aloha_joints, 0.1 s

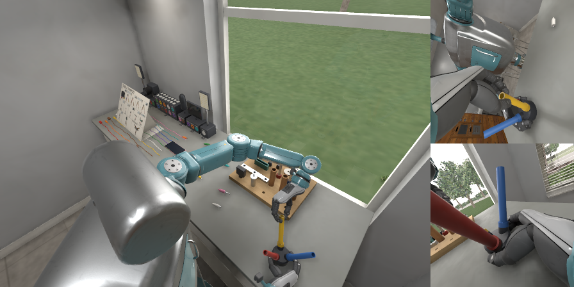R joints 57 15 -96 87 144 26 -11, 458 156 17, -3 93 -37, 100 3 0, 60, tips 15 9 124, 24 85 126, 7 84 125. L joints 81 49 -75 73 132 -103 -133, 457 244 145, 1 -48 -88, 88 42 -22, 10, tips 16 -35 123, 23 -59 125, 6 -60 124. Torso joints 275. Base. Camera 286 -167 863, -11 75 -65, 99 9 -6
[1.416, 0.853, -1.306, 1.267, 2.308, -1.796, -2.320, 0.10, 0.016, -0.035, 0.123, 0.023, -0.059, 0.125, 0.006, -0.060, 0.124, 0.988, 0.254, -1.670, 1.510, 2.510, 0.459, -0.186, 0.63, 0.015, 0.009, 0.124, 0.024, 0.085, 0.126, 0.007, 0.084, 0.125, 0.275, 0.000, 0.000, 0.000]

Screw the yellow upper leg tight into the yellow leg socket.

[1.484, 0.787, -1.330, 1.317, 2.114, -1.926, -2.652, 0.00, 0.015, -0.043, 0.120, 0.022, -0.053, 0.123, 0.006, -0.056, 0.123, 0.992, 0.255, -1.672, 1.516, 2.517, 0.463, -0.189, 0.48, 0.016, 0.028, 0.122, 0.023, 0.076, 0.125, 0.006, 0.074, 0.124, 0.274, 0.000, 0.000, 0.000]
